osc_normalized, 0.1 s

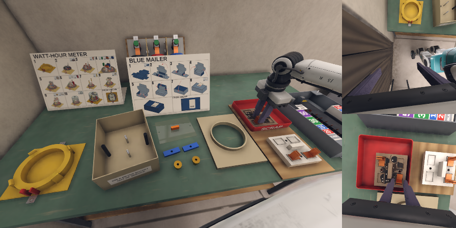R 398 -559 66, -2 -13 -99, -97 26 -1, 31. L 139 506 413, 0 0 -100, 0 -100 0, 128. Base. Head -20 44. Camera 147 -28 492, 68 -25 -69, -34 -94 0

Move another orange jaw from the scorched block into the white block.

[0.000, 0.000, 0.000, 0.000, 0.000, 0.000, 1.00, 0.000, 0.000, 0.000, 0.000, 0.000, 0.000, -1.00, 0.000, 0.000, 0.000, 0.000, 0.000]
